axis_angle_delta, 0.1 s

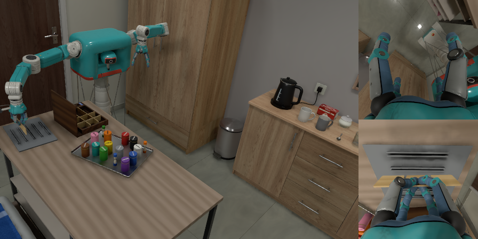R 343 -778 87, 0 0 -100, -64 77 0, 2, tips 0 -8 122, 8 0 122, 0 8 123, -8 0 122. L 418 31 309, 0 0 -100, 0 -100 0, 126, tips 0 73 123, 73 0 123, 0 -73 123, -73 0 123. Base. Camera 1879 -1310 1071, -53 67 -51, 73 67 12

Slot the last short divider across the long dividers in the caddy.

right position: -1.8 1.2 3.1; rotation: 0.00 0.01 1.00 4.0; gripper: 0.0; thumb: 0.0 1.8 -1.3; index: -2.9 0.0 -2.3; middle: 0.0 -2.9 -2.3; ring: 2.6 0.0 -2.0
left position: 0.0 0.0 0.0
base: 0.0 0.0 0.0
